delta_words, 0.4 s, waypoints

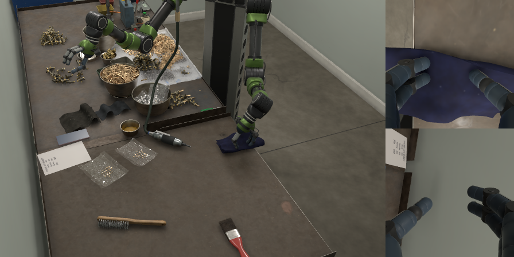R -521 931 1539, -56 39 -73, -24 -92 -31, 45, tips 0 -32 145, 12 31 146, -12 31 146. L 271 1262 1407, 0 100 0, -90 0 -43, 50, tips 0 34 145, 12 -33 147, -12 -33 146. Camera 1286, 2 64 77, 100 -2 0

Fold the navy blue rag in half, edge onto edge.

R right 0 open 1t500500500i500500500m500500500 L down 7 open 1t500501501i500500500m500500500
